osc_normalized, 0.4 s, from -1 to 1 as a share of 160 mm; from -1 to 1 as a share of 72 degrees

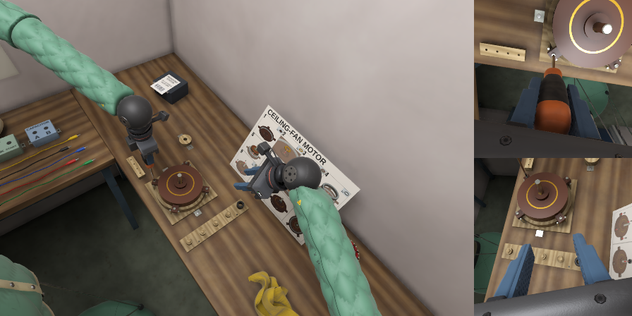R 691 49 1102, -22 62 -76, 94 35 1, 46. L 517 317 1027, 0 0 -100, -5 -100 0, 29. Base. Camera 370 -218 1801, 41 40 -82, 79 -60 10

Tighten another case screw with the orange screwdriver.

[0.000, 0.000, 0.000, 0.000, 0.000, 0.000, 0.16, 0.000, -0.006, 0.000, 0.001, 0.004, -0.654, 0.65, 0.000, 0.000, 0.000]
